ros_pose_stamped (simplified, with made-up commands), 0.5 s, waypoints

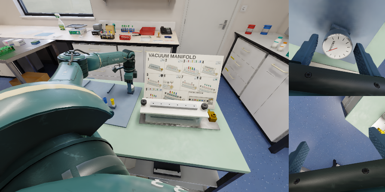R 397 -127 442, 0 0 -100, 0 100 0, 110. L 452 591 54, 0 0 -100, 71 70 0, 66. Base. Head 47 40. Camera 87 63 512, 52 56 -64, 74 -68 0
right_pose: {position: {x: 0.3969, y: -0.1265, z: 0.4424}, orientation: {x: 0.001, y: 1.000, z: 0.001, w: 0.000}}
right_gripper: {position: 0.1100}
left_pose: {position: {x: 0.4517, y: 0.5913, z: 0.0544}, orientation: {x: -0.388, y: -0.922, z: 0.000, w: 0.002}}
left_gripper: {position: 0.0660}
base: {forward: 0.0000, left: 0.0000, turn_left: 0.000}
head: {pan: 0.827, tilt: 0.699}

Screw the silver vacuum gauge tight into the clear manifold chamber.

right_pose: {position: {x: 0.3966, y: -0.1268, z: 0.4423}, orientation: {x: 0.001, y: 1.000, z: 0.001, w: 0.000}}
left_pose: {position: {x: 0.4518, y: 0.5912, z: 0.0547}, orientation: {x: -0.390, y: -0.921, z: 0.000, w: 0.002}}
left_gripper: {position: 0.0091}
base: {forward: 0.0002, left: -0.0002, turn_left: 0.000}
head: {pan: 0.825, tilt: 0.699}
